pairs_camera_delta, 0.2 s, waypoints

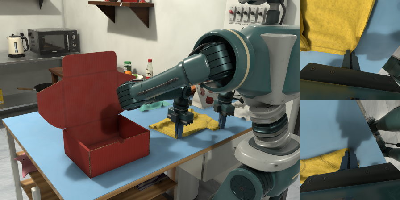R 346 125 1340, -3 94 35, 29 34 -89, 4. L 127 158 1228, -4 94 34, 69 27 -67, 3. Base. Camera 570, 3 -94 -33

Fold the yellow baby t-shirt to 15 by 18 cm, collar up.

R: position x=-2 y=-7 z=+0 rotation rx=-0.8 ry=-1.0 rz=-0.9 grip=-4 | L: position x=-1 y=-1 z=+0 rotation rx=-0.6 ry=+0.1 rz=-0.4 grip=-3 | base forward=+0 left=+0 turn_left=+0.0
